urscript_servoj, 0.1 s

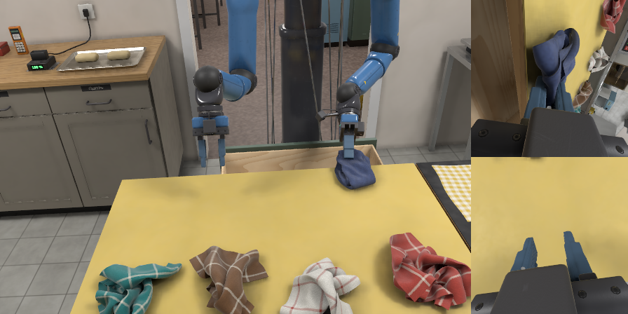R joints 17 5 115 8 -91 -15, 536 -322 921, 50 0 -87, 0 -100 0, 40. L joints -36 -26 114 -36 -39 134, 421 73 837, 83 -14 -53, 53 -9 84, 14. Torso joints 681. Base. Camera 1492 -210 1547, -84 -4 -54, -1 100 -7
servoj([0.2977, 0.0834, 2.0140, 0.1448, -1.5913, -0.2547]) # right
rq_move(146) # right
servoj([-0.6214, -0.4533, 1.9947, -0.6271, -0.6847, 2.3325]) # left
rq_move(216) # left
set_torso([0.681])
set_base([0.000, 0.000, 0.0000])

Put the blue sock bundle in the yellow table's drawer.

servoj([-0.6161, -0.4545, 2.0543, -0.5839, -0.7297, 2.2752]) # left
rq_move(223) # left
set_base([0.000, 0.000, -0.0001])
